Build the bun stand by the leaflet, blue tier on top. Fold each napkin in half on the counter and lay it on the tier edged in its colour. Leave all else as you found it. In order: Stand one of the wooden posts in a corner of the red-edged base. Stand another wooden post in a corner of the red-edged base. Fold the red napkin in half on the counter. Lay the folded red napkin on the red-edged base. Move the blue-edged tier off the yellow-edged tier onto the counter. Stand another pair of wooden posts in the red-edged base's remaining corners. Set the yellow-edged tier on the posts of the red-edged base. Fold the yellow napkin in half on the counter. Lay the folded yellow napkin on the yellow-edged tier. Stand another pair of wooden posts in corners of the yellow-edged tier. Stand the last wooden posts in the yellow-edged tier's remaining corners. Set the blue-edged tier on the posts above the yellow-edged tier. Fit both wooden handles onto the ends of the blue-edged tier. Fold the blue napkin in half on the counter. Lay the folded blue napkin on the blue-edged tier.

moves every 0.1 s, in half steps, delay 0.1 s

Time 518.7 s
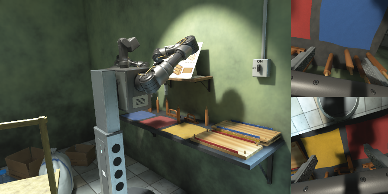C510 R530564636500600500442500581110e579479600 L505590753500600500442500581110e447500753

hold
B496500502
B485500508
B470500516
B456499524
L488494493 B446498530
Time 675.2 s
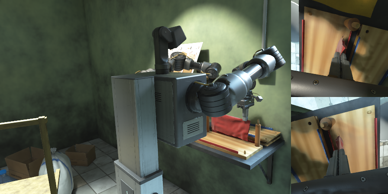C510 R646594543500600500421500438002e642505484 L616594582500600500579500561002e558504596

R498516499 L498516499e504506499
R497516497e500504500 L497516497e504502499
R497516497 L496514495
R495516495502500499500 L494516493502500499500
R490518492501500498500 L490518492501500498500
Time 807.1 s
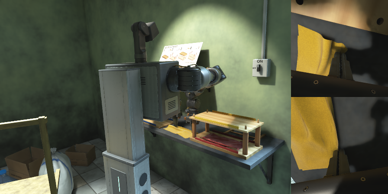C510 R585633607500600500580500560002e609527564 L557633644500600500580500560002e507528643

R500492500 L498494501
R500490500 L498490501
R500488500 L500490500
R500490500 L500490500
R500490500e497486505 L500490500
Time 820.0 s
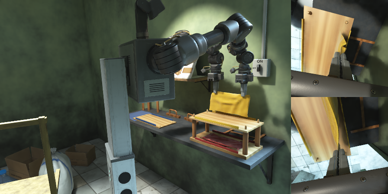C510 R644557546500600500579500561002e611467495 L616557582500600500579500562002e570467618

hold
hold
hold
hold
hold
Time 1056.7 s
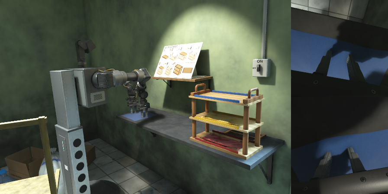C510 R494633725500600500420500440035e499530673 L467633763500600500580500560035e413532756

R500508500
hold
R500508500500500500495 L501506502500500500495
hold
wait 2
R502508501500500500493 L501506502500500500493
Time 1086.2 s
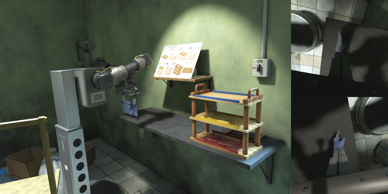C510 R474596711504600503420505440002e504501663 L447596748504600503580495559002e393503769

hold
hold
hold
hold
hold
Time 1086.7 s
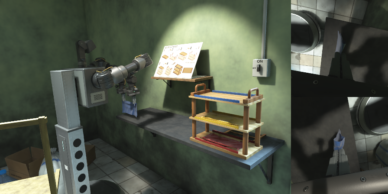C510 R474596711504600503420505440002e504501663 L447596748504600503580495559002e393503769

hold
hold
hold
hold
hold
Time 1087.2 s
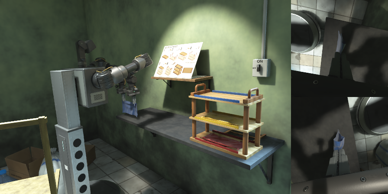C510 R474596711504600503420505440002e504501663 L447596748504600503580495559002e393503769

hold
R498500494 L494500493500498500500e499492498
R494500487 L490498486
R490498478498496501500 L485496475500496500500
R486496473498494501500 L479496468499494502500
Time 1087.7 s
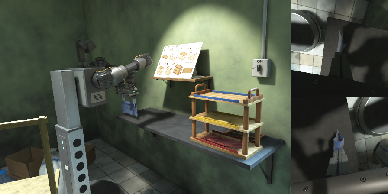C510 R473596708504600503421505439002e505501663 L445596745504600503580495560002e393502769

R486496471498494501500e504488491 L476496465499494502500
R486496471498494501500 L478496465499494502500
R485496469499494502500 L478496465
R485496469499494502500 L478498465499494502500
R486496471498494501500 L478498465499494502500
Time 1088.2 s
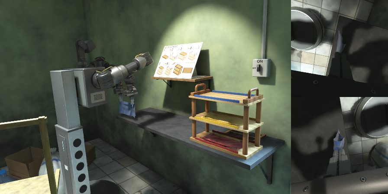C510 R469595701502600503424503435002e506499660 L440595736503600502576497564002e393501769

R486496471498494501500 L478496465499494502500
R486496471498496501500 L476496465499494502500
R486496471499496502500 L476496465499494502500
R486496471497494503500 L478496465499494502500
R485496469496494501500 L478496465e510490491
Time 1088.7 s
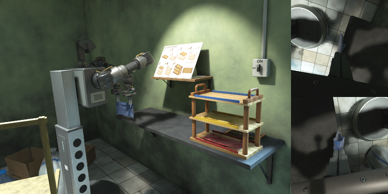C510 R465594694501600502427502432002e507498658 L434594727501600501573498569002e395501767

R485496469498494501500 L476498465499496502500e511490489
R484496471498494501500 L476498465499494502500
R487498477 L479498470499494502500
R493498481498496501500 L486498479
L493498489
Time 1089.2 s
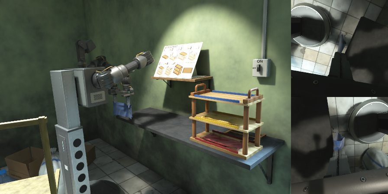C510 R462593687500600500430500429002e508497657 L429593720500600500570500571002e397499765

R499500496 L497500497
hold
hold
hold
hold
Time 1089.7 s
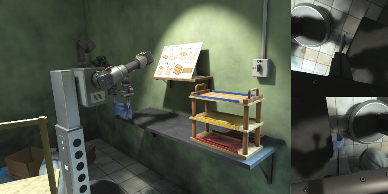C510 R462593687500600500430500428002e508497657 L429593719500600500570500571002e397499765

R502496499 L498498501
R502490499e498484499 L498490501e500488500
R500478500e498474501 L498478501e500478500
R499466498e498464501 L498466501e502466499
R499456498e500456500 L498458499e500458500
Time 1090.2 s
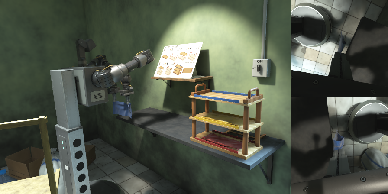C510 R462589687500600500430500428002e507492657 L429589719500600500570500571002e397495765

R502448499e499448496 L499448498e499450498
R502448499e499450496 L500448500e498450499
R502452499e499454498 L498454501e498454499
R500456500e500458500 L498458501e500456500
R500460500e501460502 L498460501e502460499
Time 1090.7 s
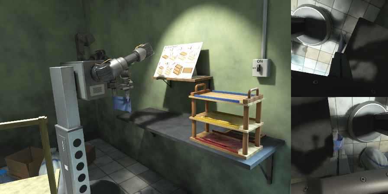C510 R462577687500600500430500428002e507480656 L429577719500600500570500571002e397483765

R502460499e501458502 L500458500e502458499
R502458499e500456500 L500456500e500456500
R502456499e500456500 L500458500e500456500
R499456498e500456500 L498458501e500458500
R499458498e500458500 L498458501e500458500
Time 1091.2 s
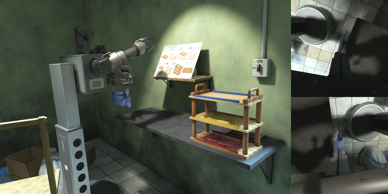C510 R462566687500600500430500428002e507469656 L429566719500600500570500571002e397472765

R500462500e500460500 L498460501e500460500
R502464499e501462502 L498464501e502462499
R502458499e500458500 L500458500e502458499
R502456499e500456500 L500456500e500456500
R500458500e500458500 L498460501e500458500
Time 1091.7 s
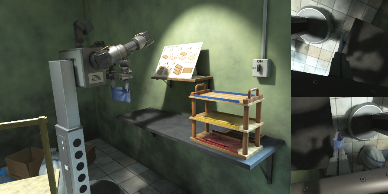C510 R462555687500600500430500428002e507459656 L429555719500600500570500571002e397461765

R499460498e500460500 L498462501e500460500
R499462498e500462500 L498462501e502462499
R502462499e500462500 L500460500e502462499
R502464499e501464502 L498464501e502464499
R502470499e501468504 L498472501e504468501
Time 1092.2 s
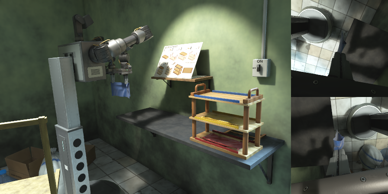C510 R462545687500600500430500428002e507449657 L429545719500600500570500571002e397452765

R500482500e501478504 L498482501e504478501
R500494500
hold
hold
L500498500
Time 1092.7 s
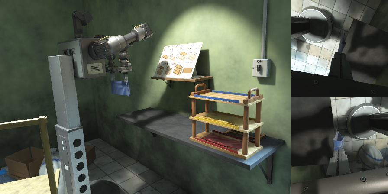C510 R462543687500600500430500428002e507446657 L429543719500600500570500571002e397449765

R501498498
hold
hold
hold
B500500499
B500500495
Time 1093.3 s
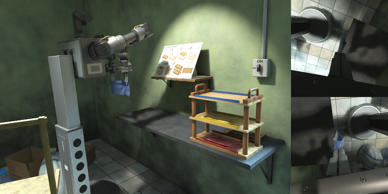C510 R462543687500600500430500428002e507446657 L429543719500600500570500571002e397449765

B500500489
B500500481
B500500474
B500500468
B500500463
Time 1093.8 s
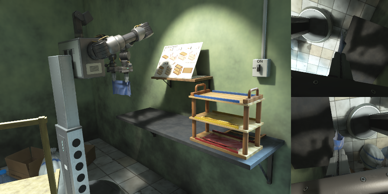C510 R465543682500600500426500433002e509446647 L434543716500600500575500567002e407449763

B500500456
R501498498 L500500500 B500500450
B500500445
B500500440
B500500434
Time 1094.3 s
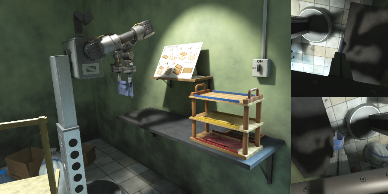C510 R472543666500600500415500447002e509446622 L448543705500600500585500553002e431449755

R501500496 L499498498 B500500431
B500500426
B500500423
R499500498500502500500 L498500499 B500500420
B500500418
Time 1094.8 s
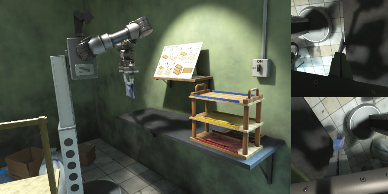C510 R477543639500600500404500471002e501446587 L464543684500600500596500528002e462449736

B500500416
B500500414
R499498498 B500500414
B500500413
B500500413
